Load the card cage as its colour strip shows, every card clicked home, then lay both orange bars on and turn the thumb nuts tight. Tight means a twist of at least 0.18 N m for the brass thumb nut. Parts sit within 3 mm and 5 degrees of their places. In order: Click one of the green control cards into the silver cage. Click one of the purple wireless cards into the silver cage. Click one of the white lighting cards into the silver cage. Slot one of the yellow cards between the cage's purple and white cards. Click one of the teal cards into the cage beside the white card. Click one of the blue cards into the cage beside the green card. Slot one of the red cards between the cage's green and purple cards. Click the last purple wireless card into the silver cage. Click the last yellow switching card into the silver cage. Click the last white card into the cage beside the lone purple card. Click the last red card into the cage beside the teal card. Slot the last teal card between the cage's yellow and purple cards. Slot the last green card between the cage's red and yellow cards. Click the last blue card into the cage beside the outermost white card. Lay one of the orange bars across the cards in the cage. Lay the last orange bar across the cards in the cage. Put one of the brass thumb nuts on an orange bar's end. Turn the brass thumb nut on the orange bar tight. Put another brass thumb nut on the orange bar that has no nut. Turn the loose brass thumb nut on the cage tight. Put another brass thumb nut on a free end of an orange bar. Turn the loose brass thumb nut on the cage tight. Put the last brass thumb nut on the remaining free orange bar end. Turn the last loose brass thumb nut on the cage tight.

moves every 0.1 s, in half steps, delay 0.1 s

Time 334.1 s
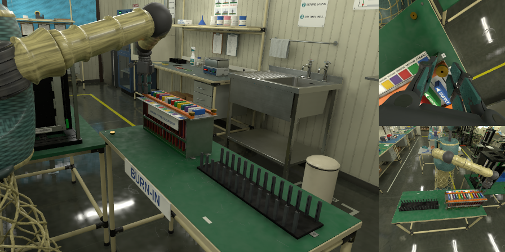C518 R444583637500600498524501597032e471496524

hold
hold
R502498499500504500500
R500498500500526500500
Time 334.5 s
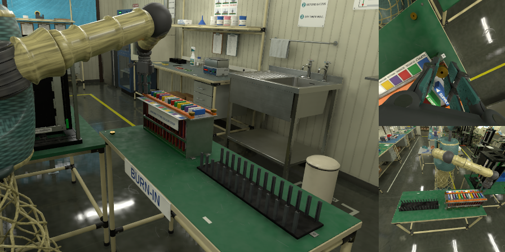C518 R444583637500600498524502597022e471496524

R500498500500550500500
R500498500500578500500e490480502
R500498500499598498500e488480503
R502498499499606498500
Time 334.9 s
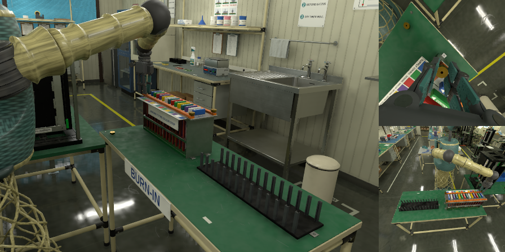C518 R444583637500600499548501588021e469493524

R502498499499608498500e479468506
R500498500499606498500
R500498500499606498500
R500498500499608498500
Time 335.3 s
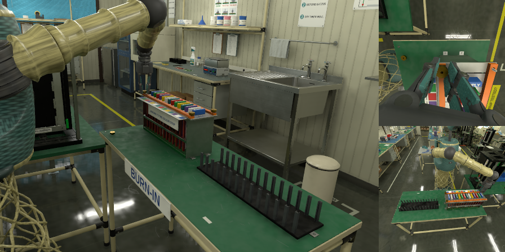C518 R444583637499600499596501528021e465487525

R500498500499610498500
R500498500499612498500
R500498500497612499500e463466510
R500498500497608499500
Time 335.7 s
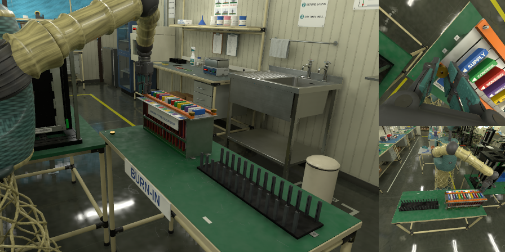C518 R444583637499600499580500440021e458478527

R500498500499600498500e463470510
R500498500499586498500
R500498500499564498500
R500498500499544498500
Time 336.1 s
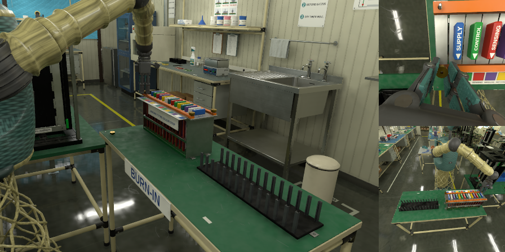C518 R444583637499600499519499402021e451472529

R500498500499524498500
hold
hold
R500498500500528500500e493496503
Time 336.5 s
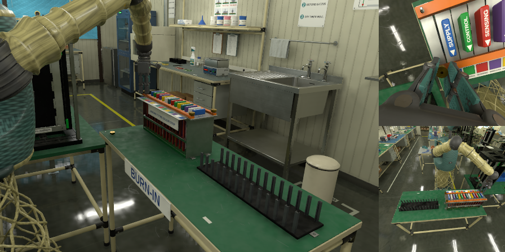C518 R444583636500600499500499400021e448470530

R500498500500552500500
R500498500500540500500
R500498500500516500500
hold
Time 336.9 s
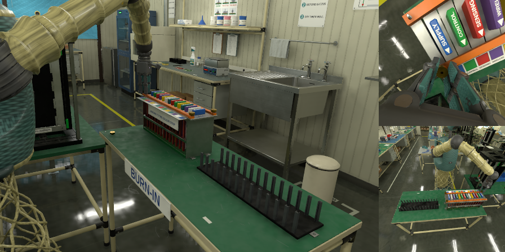C518 R444583636500600499479499402021e445469530

hold
R500498500500504500510
hold
hold
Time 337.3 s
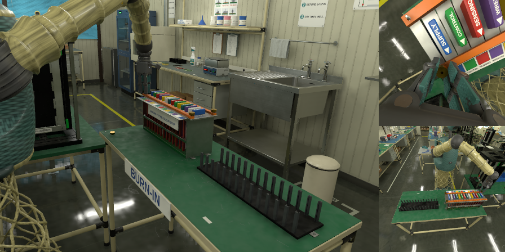C518 R444583636500600499477499403021e445469530

hold
R499490498
R499474498
R494464496498488501500
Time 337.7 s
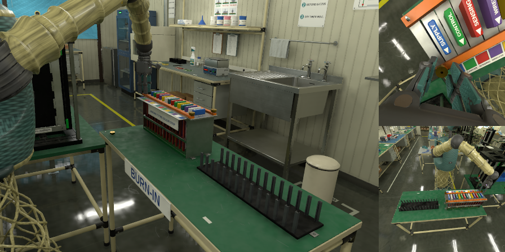C518 R444582636500600499475499403031e445468530

R485466489498468501500e511488485
R475474480500446500500e519486477
R462482470500430500500e521484472
R452488461500422500511e524486473
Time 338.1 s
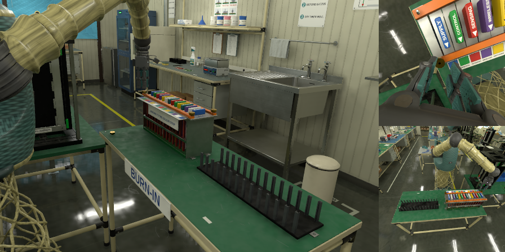C518 R441575634500600498497498400031e447465527

R447492459500420500500e526488473
R449496458498422501500e525492475
R447500459498420501500e523498478
R447502459500420500500e526502479
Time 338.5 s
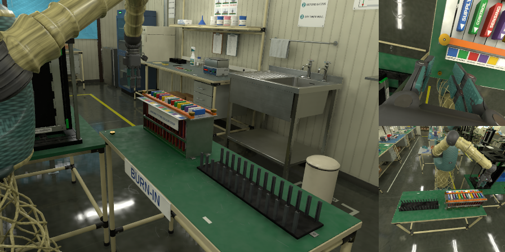C518 R431573625501600498554498416042e452462521

R447508459500420500500e528506483
R450518460498420501500e528514489
R453532463498420501500e526524496
R458548465498420501500e527536502
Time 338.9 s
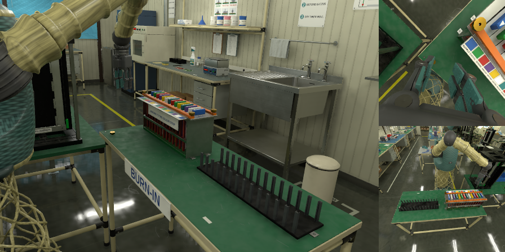C518 R419575617501600499592498461042e457463517

R462560470498422501500e527546509
R466578473499420503500e526558518
R472594479499424503500e524566523
R479606485500430500500e521572526
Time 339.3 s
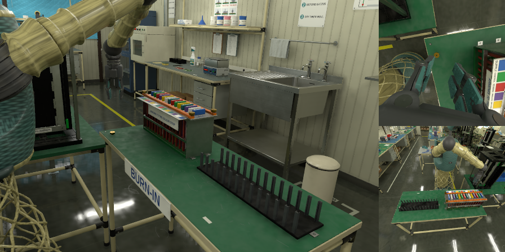C518 R412585610501600499599499513042e463472519

R485610489500438500500e516578530
R491602493501448502500e512570525
R497594497501458502500e509566522
R500572500500472500500e505552517
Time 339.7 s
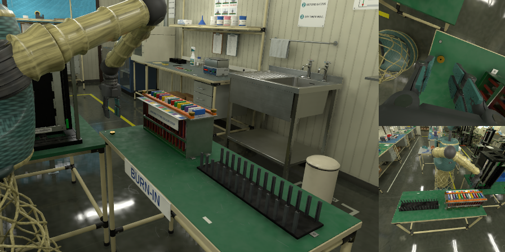C518 R407611607500600499578501563042e466488525

R500546500500482500500
R499524498500490500500
R499512498
hold
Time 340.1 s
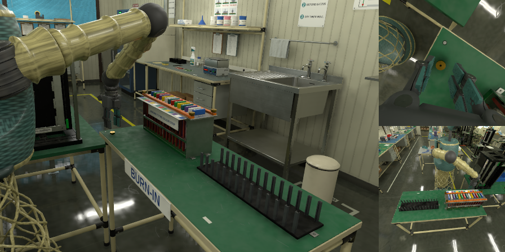C518 R407622607500600498567501574042e467496528

hold
hold
R499518498
R497536499
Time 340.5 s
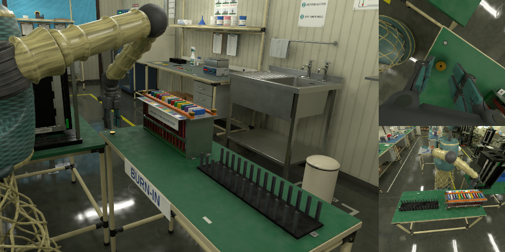C518 R407623607500600498567501574042e467496528

R497540499500498500500e499526509
R497530499e502522506
R499516498
R500504500502500499460
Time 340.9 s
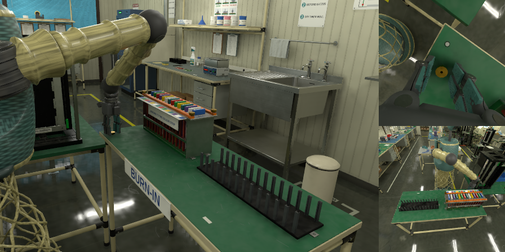C518 R407630606500600498566502575042e466501530

R500500500500500500460
R500500500500500500461
hold
R499496498
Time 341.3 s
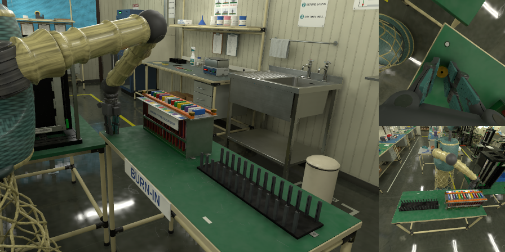C518 R407631606500600499566501575021e466501530

R500482500
R500462500500496500500
R500434500500482500500e511468479
R500412500498468501500e517464472
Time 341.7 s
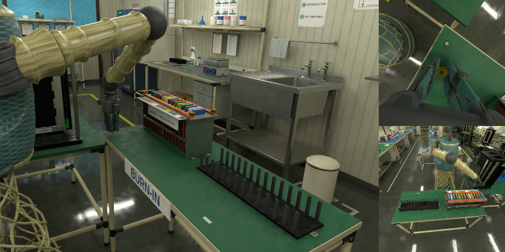C518 R407625606500600499564501577021e466499529

R505390502498456501500e518456465
R512376508498446501500e519452460
R516368513500440500500e517456461
R524368518500436500500e518462463
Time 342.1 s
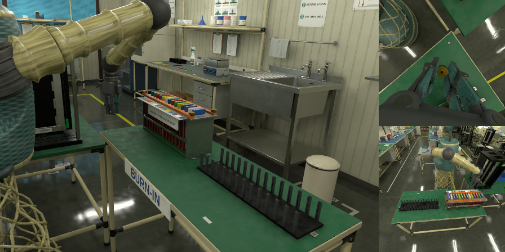C518 R409601608500600499533501594021e470489522

R534374527498432501500e516474470
R547382537498430501500e515486477
R563398550500428500500e510498487
R577414560500426500500e507510497
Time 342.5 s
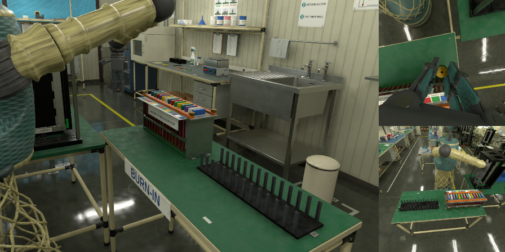C518 R417574614500600498484502599021e473483515

R593440571500430500500e506528509
R602468578502436499500e500538522
R606488583502440499500e493546531
R606498583502444499500e484550541
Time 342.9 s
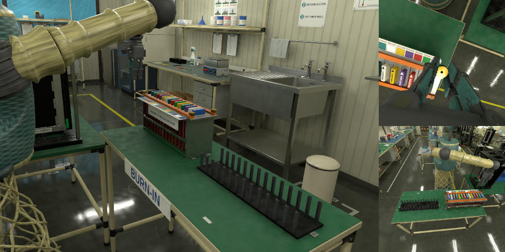C518 R437563630499600498437501578021e475488516

R604508579502446499500e475550546
R599512577502448499500e467550552
R583516564503456497500e467544547
R565518550503466497500
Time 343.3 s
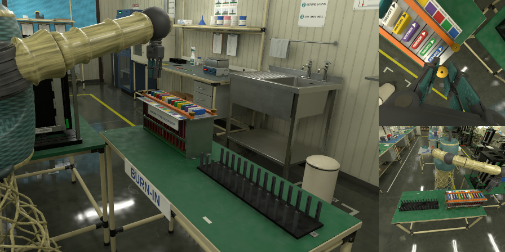C518 R459564646498600498412500548021e469499526

R538518530501476497500
R517518515502486499500
R507514506
R503506503
